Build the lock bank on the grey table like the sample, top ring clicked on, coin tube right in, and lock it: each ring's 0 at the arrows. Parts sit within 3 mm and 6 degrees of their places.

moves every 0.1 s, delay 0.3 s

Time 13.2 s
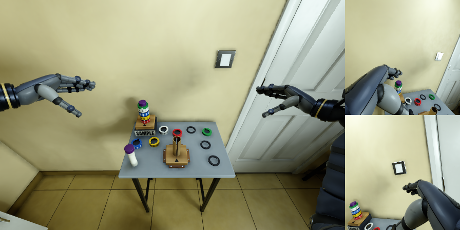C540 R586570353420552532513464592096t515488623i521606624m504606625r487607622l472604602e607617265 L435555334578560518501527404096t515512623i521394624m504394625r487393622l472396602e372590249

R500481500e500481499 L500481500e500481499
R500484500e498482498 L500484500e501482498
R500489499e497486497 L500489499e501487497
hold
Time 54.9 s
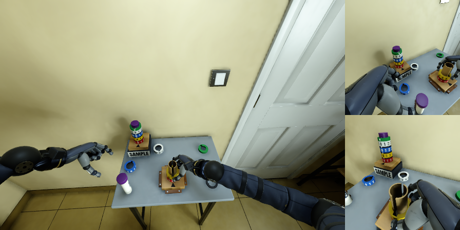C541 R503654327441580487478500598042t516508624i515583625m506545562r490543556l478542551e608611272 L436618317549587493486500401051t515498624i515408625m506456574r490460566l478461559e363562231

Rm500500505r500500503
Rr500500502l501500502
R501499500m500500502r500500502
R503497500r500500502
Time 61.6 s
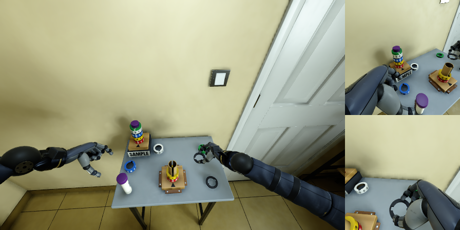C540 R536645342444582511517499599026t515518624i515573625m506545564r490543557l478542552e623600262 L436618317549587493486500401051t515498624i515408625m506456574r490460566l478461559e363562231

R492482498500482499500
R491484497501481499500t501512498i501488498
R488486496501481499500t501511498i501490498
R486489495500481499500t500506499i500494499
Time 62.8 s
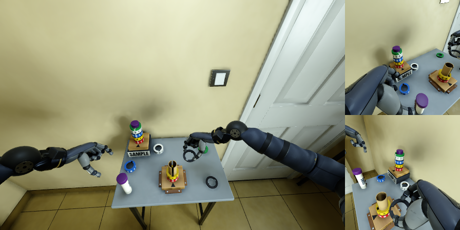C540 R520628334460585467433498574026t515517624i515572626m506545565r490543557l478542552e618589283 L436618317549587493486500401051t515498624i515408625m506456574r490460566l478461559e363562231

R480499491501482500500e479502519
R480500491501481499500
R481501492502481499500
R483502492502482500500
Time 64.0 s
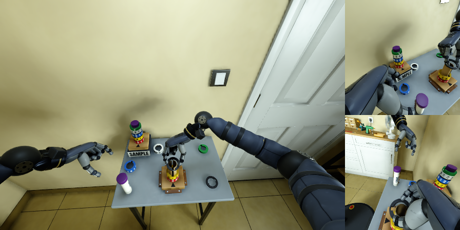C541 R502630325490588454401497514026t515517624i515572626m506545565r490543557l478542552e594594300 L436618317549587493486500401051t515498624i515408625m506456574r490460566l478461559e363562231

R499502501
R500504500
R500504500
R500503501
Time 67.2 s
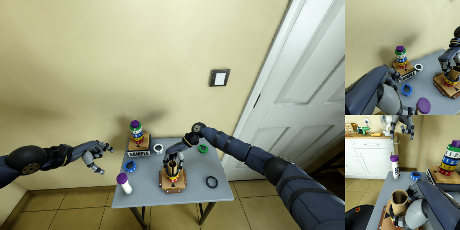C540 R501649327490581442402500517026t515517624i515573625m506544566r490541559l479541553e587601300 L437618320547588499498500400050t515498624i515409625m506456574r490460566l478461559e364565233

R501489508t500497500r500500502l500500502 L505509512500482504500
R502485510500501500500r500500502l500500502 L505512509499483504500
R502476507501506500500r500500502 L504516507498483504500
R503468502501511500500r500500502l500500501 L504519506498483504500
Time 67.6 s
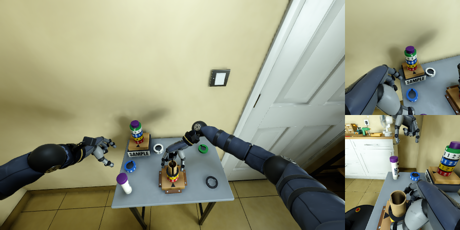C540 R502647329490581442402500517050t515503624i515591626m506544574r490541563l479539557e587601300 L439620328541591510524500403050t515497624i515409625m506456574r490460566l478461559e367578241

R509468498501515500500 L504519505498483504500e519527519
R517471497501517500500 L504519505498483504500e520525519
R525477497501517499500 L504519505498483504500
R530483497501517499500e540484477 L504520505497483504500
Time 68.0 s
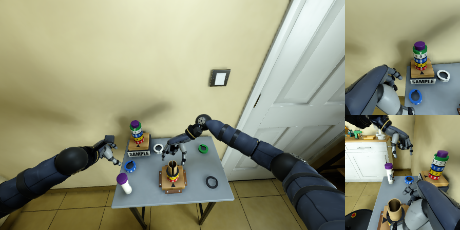C541 R503635331483581444404500529051t515502624i515591626m506544575r490541565l478539559e591597300 L441628331533593517549499413050t515497624i515409625m506456574r490460566l478461559e374592249

R536491496501517499500 L503520506497483504500
R541496495501517499500 L504520506497483503500
R544498495501517499500 L504520505497483503500
R545499495501517499500 L503519506497483503500
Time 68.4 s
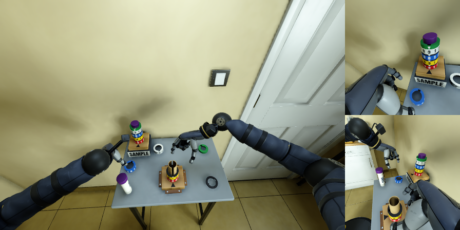C541 R512627330472583452414500551051t515502624i515591626m506544575r490541566l478539559e608591292 L442636333523595521568500426050t515497624i515409625m506456574r490460566l478461559e383603257

R545500495501517499500 L503519506497483502500
R545500495501517499500 L503520506497483502500
R545501494501516499500 L503520506496483502500
R545500494501516499500 L503518506496483502500
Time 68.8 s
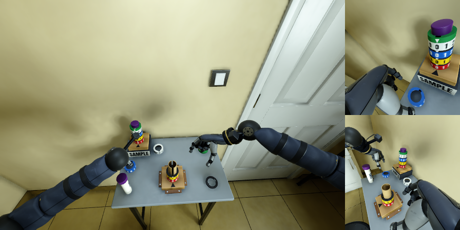C540 R533626329460584464433500574051t515502624i515591626m506544575r490541566l478539559e625584276 L443646337513597522586500449050t515497624i515409625m506456574r490460566l478461559e395612263

R545500495500517498500 L502515505497486501500e520506512
R543500495500517498500 L502512504498490501500
R536500495501514499500 L501507502499494501500
R527500496501510499500
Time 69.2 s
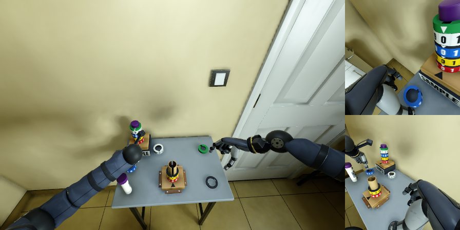C540 R553626327454586477454500589051t515502624i515591626m506544575r490541566l478539559e636572258 L444654339505598518596500473050t515497624i515409625m506456574r490460566l478461559e407618268

R515500498500506499500
R505500500
hold
hold
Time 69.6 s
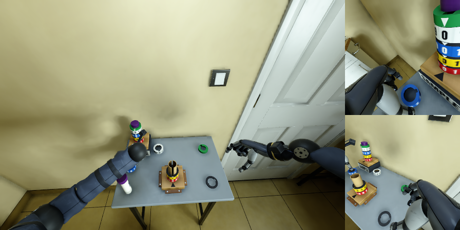C540 R568626326452587487472499596051t515502624i515591626m506544575r490541566l478539559e640559247 L444656340503598517598501481050t515497624i515409625m506456574r490460566l478461559e411619271

hold
Le508508493
Le516516487
Le520518485
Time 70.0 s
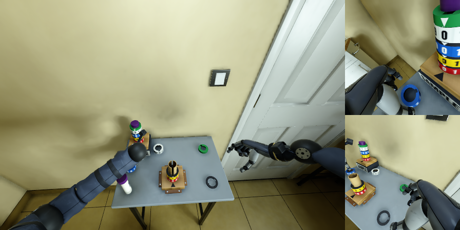C541 R568626326452587487473500596051t515502624i515591626m506544575r490541566l478539559e640558246 L444656340503598517598501480050t515497624i515409625m506456574r490460566l478461559e411619271

L500500500500500500500e522517485
Le523515486
Le516510490
hold
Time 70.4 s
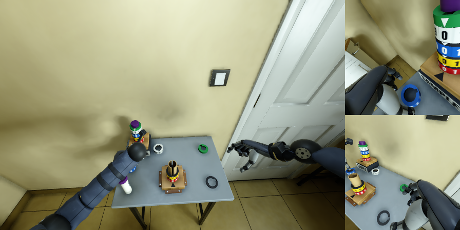C540 R568626326452587487473500596051t515502624i515591626m506544575r490541566l478539559e640558246 L444656340503599517598500480050t515497624i515409625m506456574r490460566l478461559e417624266

hold
hold
L499510501
L499519502500500499500
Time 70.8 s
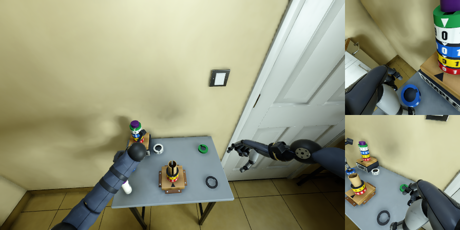C540 R568626326452587487473500596051t515502624i515591626m506544575r490541566l478539559e640558246 L444656340503598517598500480050t515497624i515409625m506456574r490460566l478461559e423629262

L500520501
L500516500500500500500
L500511500
L500508500
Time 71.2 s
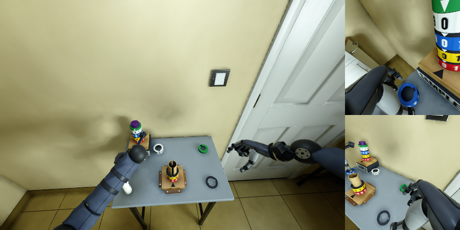C540 R568626326452587487473500596051t515502624i515591626m506544575r490541566l478539559e640558246 L444662341504598517598499480050t515497624i515409625m506456574r490460566l478461559e424629261

hold
hold
hold
Lt500491500i500508500
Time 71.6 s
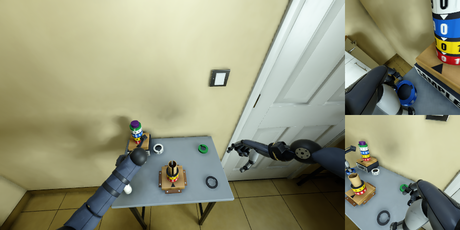C540 R568626326452587487473500596051t515502624i515591626m506544575r490541566l478539559e640558246 L444667341504599517598500480050t515497624i515409625m506456574r490460566l478461559e425630260

Lt500487500i500512500
Lt500488500i500511500
Lt500489500i500512500
Lt500498500i500503500
Lt500494499i501507499m500500497r500500498l501499498
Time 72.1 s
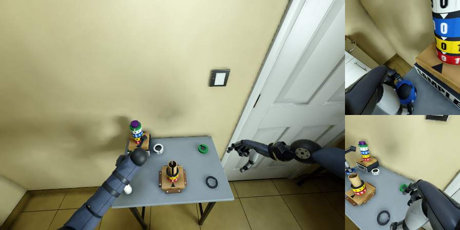C540 R568626326452587487473500596051t515502624i515591626m506544575r490541566l478539559e640558246 L444666341504599517598500480039t515490624i515416626m506456574r490460566l478461559e425630260

Lt500490499i501511499r500500497
Lm500500497l501500497
L500497500t501487499i501512499m500500497r500500497l500500498
L500491500m500500497r500500497l500500498
L502488499500503500500m500500497r500500497l500500498
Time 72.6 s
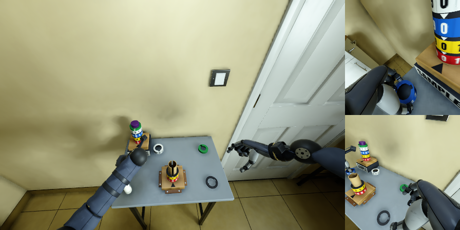C540 R568626326452587487473500596051t515502624i515591626m506544575r490541566l478539559e640558246 L444666341504599517598500480036t515488624i515419625m506456572r490459564l479460558e425630260

L505490498500509500500
L508491498499515500500m500500497r500500497l500499498
L511490497499517500500
L511490497500518500500m500500497l500499498e485495499
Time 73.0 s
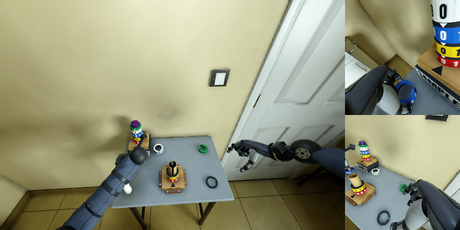C541 R568626326452587487473500596051t515502624i515591626m506544575r490541566l478539559e640558246 L444663340504598517598500478035t515488624i515419626m506456568r490460560l479460555e424630260

L511490497499519500500m500499497r499499498l500499498
L511489498499519500500
L512489498500518500500
L512489497500518500500r500498499
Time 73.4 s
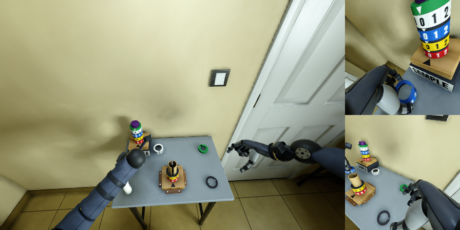C540 R568626326452587487473500596051t515502624i515591626m506544575r490541566l478539559e640558246 L449659339508599515589500455035t515488624i515419626m506456565r491460558l479459553e419629259

L511490497500518501500
L511490497499518500500
L511489497499518500500e486492503
L512489498500519500500
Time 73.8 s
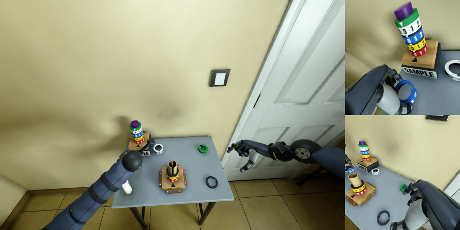C540 R568626326452587487473500596051t515502624i515591626m506544575r490541566l478539559e640558246 L454654338511599511573500432035t515488624i515419626m506455563r490458556l478459551e413626258

L512490498500519500500
L511489497500518501500
L511489497500518501500
L512490497499518500500
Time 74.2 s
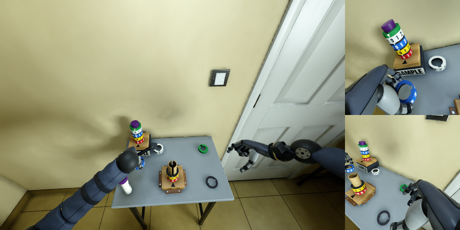C540 R568626326452587487473500596051t515502624i515591626m506544575r490541566l478539559e640558246 L459650337512599507554500416035t515488624i515419626m506455563r490457556l478459551e408623259

L512490498499518500500
L512489498500518500500
L511489497500518500500
L511489497500519501500
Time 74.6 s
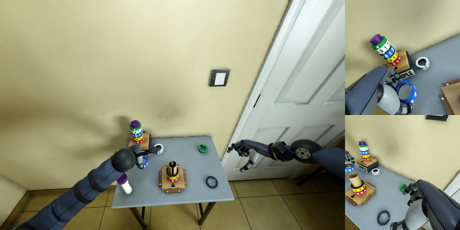C540 R568626326452587487473500596051t515502624i515591626m506544575r490541566l478539559e640558246 L465645335512599503524500403035t515488624i515419626m506455563r490457556l478459551e404620261

L512490497500519501500e492489509
L512490497500518500500e493489509
L512489497500518500500e495490509
L512489497500518500500
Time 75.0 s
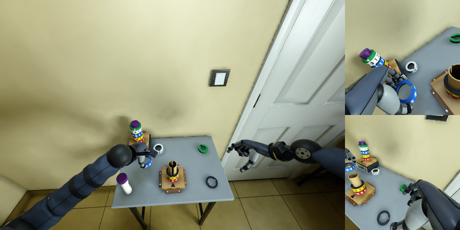C540 R568626326452587487473500596051t515502624i515591626m506544575r490541566l478539559e640558246 L470640334511599499496500400035t515488624i515419626m506455563r490457556l478459551e401616264

L512489497500518500500
L512490497500518501500
L512490497501518501500
L512490497501518500500
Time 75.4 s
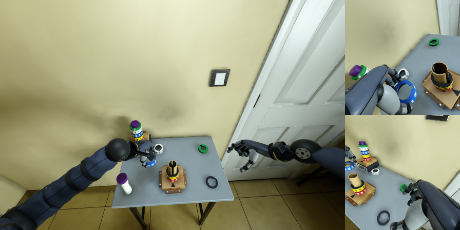C540 R568626326452587487473500596051t515502624i515591626m506544575r490541566l478539559e640558246 L476636333510599496468500405035t515488624i515419626m506455563r490457556l478459551e399612268

L512490497500519500500
L513492497500519500500
L514494496500518500500
L514495496500518500500
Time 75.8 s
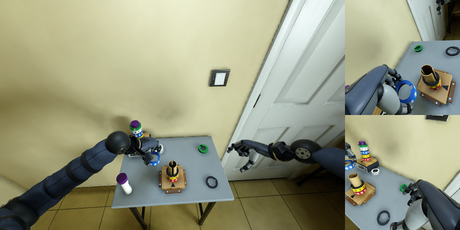C541 R568626326452587487473500596051t515502624i515591626m506544575r490541566l478539559e640558246 L481631331507600495443500418035t515488624i515419626m506455563r490457556l478459551e399608273

L514496496501518500500
L515498496501518500500
L516499496501518500500
L516500496501518500500
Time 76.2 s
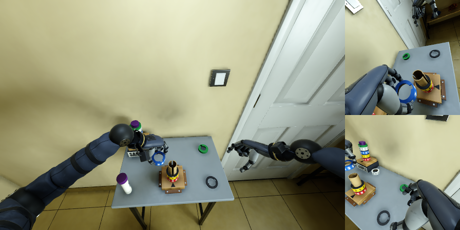C541 R568626326452587487473500596051t515502624i515591626m506544575r490541566l478539559e640558246 L486629330505600493424500435035t515488624i515419626m506455563r490457556l478459551e401605279

L516500495501518500500
L515500495500518500500
L515500496500518500500
L514502496501516500500
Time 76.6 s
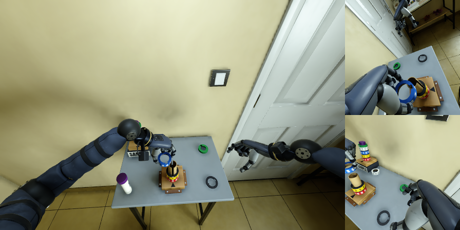C540 R568626326452587487473500596051t515502624i515591626m506544575r490541566l478539559e640558246 L494628328503600494407500462035t515488624i515419626m506455563r490457556l478459551e406604284

L510504497501512500500
L506504498500507500500
L502502499500503500500
hold
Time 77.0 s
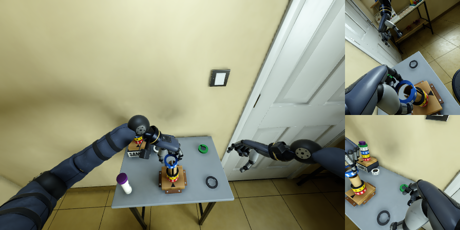C541 R568626326452587487473500596051t515502624i515591626m506544575r490541566l478539559e640558246 L501628326501600495401500488035t515488624i515419626m506455563r490457556l478459551e412603288

hold
L500500500
L500503500500499500500
L498508500500498500500
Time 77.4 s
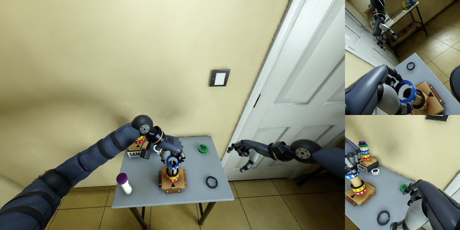C540 R568626326452587487473500596051t515502624i515591626m506544575r490541566l478539559e640558246 L502629326500600495400500495035t515488624i515419626m506455563r490457556l478459551e414603289

L497511500
L498512500500499499500
L500510500
L500507500t502487499
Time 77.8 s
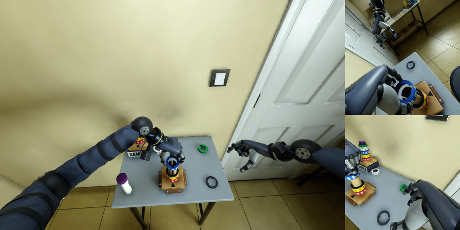C541 R568626326452587487473500596051t515502624i515591626m506544575r490541566l478539559e640558246 L501632326500600495400500493035t515488624i515419626m506455563r490457556l478459551e413604289

L500504501
L500502502
L500501502499500500500
L500501501497500500500
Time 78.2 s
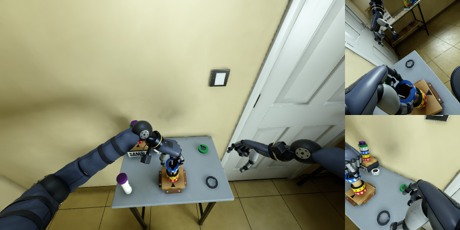C540 R568626326452587487473500596051t515502624i515591626m506544575r490541566l478539559e640558246 L501635326501600495400501493035t515488624i515419626m506455563r490457556l478459551e413606287

L500501501496500500500
L500501501494500500500
L500502501494500500500
L500502501495500499500
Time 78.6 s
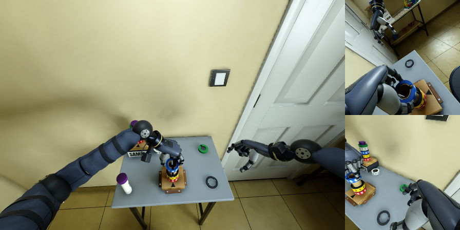C540 R568626326452587487473500596051t515502624i515591626m506544575r490541566l478539559e640558246 L501636326501600492400501493035t516487625i515419626m506455563r490457556l478459551e413606287

L500501500496500499500
hold
hold
L500503500
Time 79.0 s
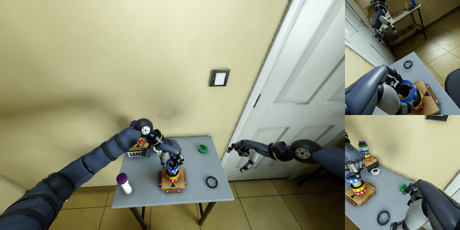C541 R568626326452587487473500596051t515502624i515591626m506544575r490541566l478539559e640558246 L501637326502599483400501493035t516487625i515419626m506455563r490457556l478459551e415606288

L500505500499500500500
L499504501493500500500
L499502502487500499500t500488499
L500501503485500499500
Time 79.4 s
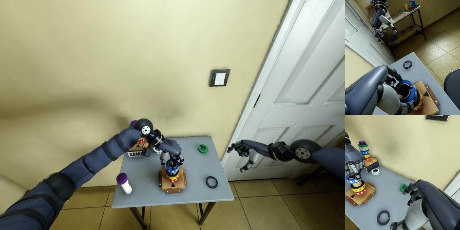C540 R568626326452587487473500596051t515502624i515591626m506544575r490541566l478539559e640558246 L501638326502598483400501493035t516487625i515419626m506455563r490457556l478459551e415606288

L500501503485500499500
L499501503485500499500
L500502503484500499500
L500502503484501499500
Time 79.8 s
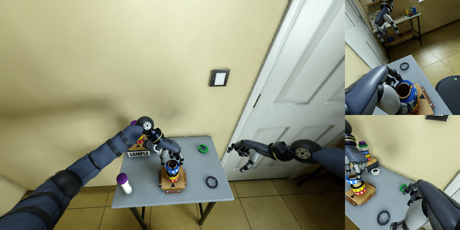C541 R568626326452587487473500596051t515502624i515591626m506544575r490541566l478539559e640558246 L501639326503594467400501493035t516487625i515419626m506455563r490457556l478459551e419606290

L500502502485501499500
L500503502485500499500
L500503502484500499500
L499503502484500500500
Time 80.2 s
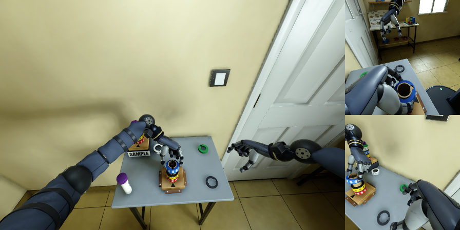C540 R568626326452587487473500596051t515502624i515591626m506544575r490541566l478539559e640558246 L501639327505582442400501493035t516487625i515419626m506455563r490457556l478459551e426605293

L500503502487500500500
L500501500498500500500
L500499499511500501500
L499497498517500501500t499487499
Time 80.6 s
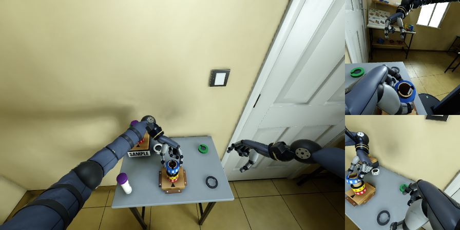C540 R568626326452587487473500596051t515502624i515591626m506544575r490541566l478539559e640558246 L501640327506565425400500493036t516488625i515419626m506455563r490457556l478459551e434604296

L499497497516500501500e478501494
L500498498509500500500
L500499500503500500500
hold
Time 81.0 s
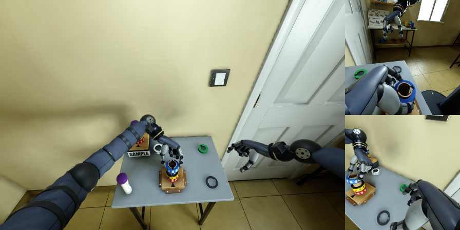C540 R568626326452587487473500596051t515502624i515591626m506544575r490541566l478539559e640558246 L501639327505576436400500493036t516488625i515419626m506455563r490457556l478459551e431604295

L500499500
L500500500
L500505499504500500500
L500511499508500500500
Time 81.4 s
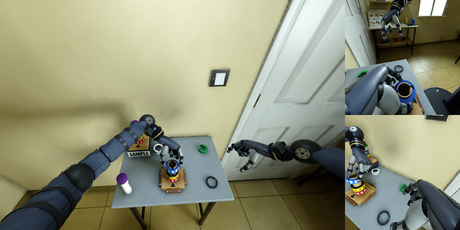C541 R568626326452587487473500596051t515502624i515591626m506544575r490541566l478539559e640558246 L501639327504580440400500493036t515488625i515419626m506455563r490457556l478459551e428604294

L500514498510500501500
L500513498509500501500
L500509499505500500500
L500506500
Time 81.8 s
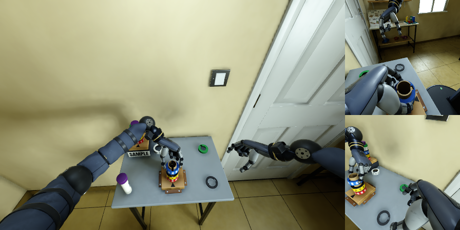C541 R568626326452587487473500596051t515502624i515591626m506544575r490541566l478539559e640558246 L501642327504583445400501493036t515488625i515419626m506455563r490457556l478459551e426605293

hold
hold
L500500499
hold
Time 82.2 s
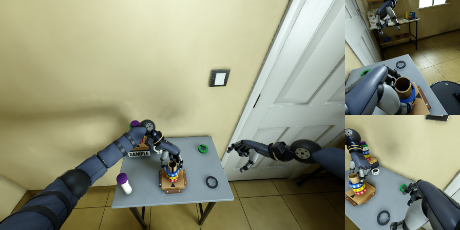C540 R568626326452587487473500596051t515502624i515591626m506544575r490541566l478539559e640558246 L501646327504588452400500493036t515488625i515419626m506455563r490457556l478459551e425607291

R499501500500499500500t500501500 Lt501490499i501509499
R495509499500494501500 Lt500497500i500503500
R490519499499489502500 Lt500501500i500499500
R487524499498486503500 L500500501t500502500i500498500
R486526498498485503500 Lt500503500i500497500
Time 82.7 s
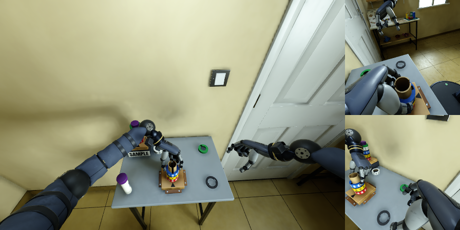C540 R568626326452587487472500596051t515502624i515591626m506544575r490541566l478539559e640558246 L501646327504588452400500493036t515488625i515419625m506455563r490457556l478459551e425607291

R486527498499485503500 L500497502t500504500i500496500
R486527498499484503500e490527520 L499493504t500508500i500492500m500501505r500502504l500500503
R485526499498484503500 L499489508m500501506r500501504l500501503
R485526499498484502500 L499485510500499500500m500500506r500502507l501502506
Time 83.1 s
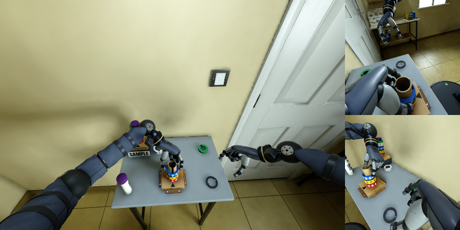C541 R562637324453584473451500587050t515503624i515591626m506544575r490541566l478539559e638568253 L501646327504588452400500493041t515491625i515416626m506455563r490457556l478459551e425607291

R485527498498484502500 L499476507500494500500m500500506
R486526498498485502500 L498469503500488500500m500500505r500500504l500500503
R488522498498487501500 L496464500500484500500r500500502l500500502
R490516499499490501500 L493464498500482500500m500500502r500500502
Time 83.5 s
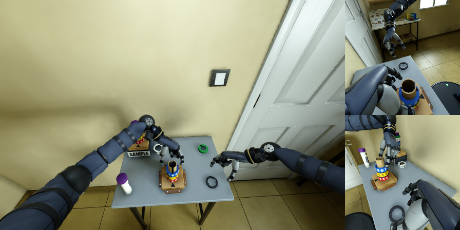C541 R556649323457581460431500573050t515503624i515591626m506544575r490541566l478539559e632581262 L501641330505588452400500491051t515498625i515409626m506456569r490460562l479460556e425605293

R494508500 L487469497500481500500
R499503500500499500500 L481475496499481500500r500500501e467495486
R500500499 L474482494499481499500l500500501
L468489492499482499500
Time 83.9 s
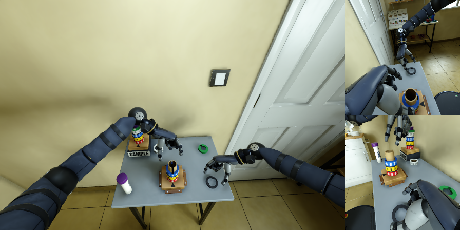C541 R551658322463579451419500559050t515503624i515591626m506544575r490541566l478539559e625591269 L499625331516588455406500467051t515498625i515408626m506456574r490460565l478461559e417603291

L462496491499482500500
L458499491499482500500
L457500491499482500500
L458500490499482500500
